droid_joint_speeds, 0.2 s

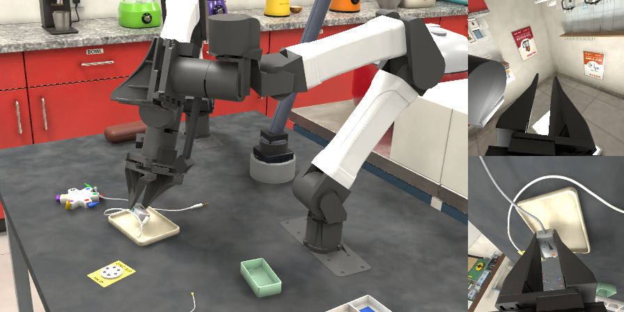R joints 61 37 76 44 99 -34, 338 102 891, 32 26 -91, -94 -2 -33, 22. L joints 3 -37 141 -13 47 -27, 378 182 1120, 70 -71 -2, 65 63 43, 22. Camera 598 1056 1392, -40 -83 -38, -91 42 2

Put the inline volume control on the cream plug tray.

[-0.04, 0.19, -0.15, 0.14, -0.23, -0.01, 0.84, 0.00, 0.00, 0.00, 0.00, 0.00, 0.00, 0.71]
